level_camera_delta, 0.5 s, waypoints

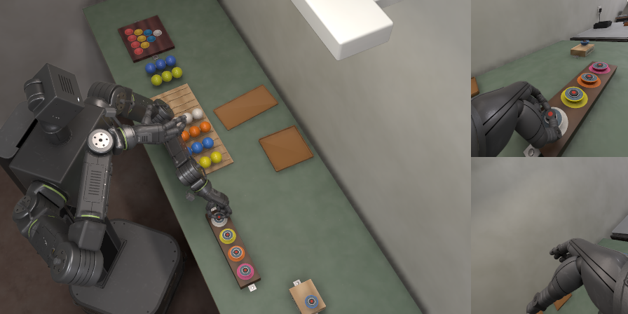R -221 1144 844, 35 28 90, 93 4 -37, 81, tips 13 -10 103, 18 89 104, 3 90 105, -11 90 102, -24 88 86. L -111 1692 793, -1 87 -50, -100 -1 0, 7, tips 15 -24 91, 15 -51 92, 5 -37 56, -8 -35 51, -18 -34 46. Base. Camera 1729, -3 85 52, 100 3 0

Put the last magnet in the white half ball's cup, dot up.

R500500500500500500500 L500502500500500500496t500497499i501502500m500500500r500500500l500500500 B500500500
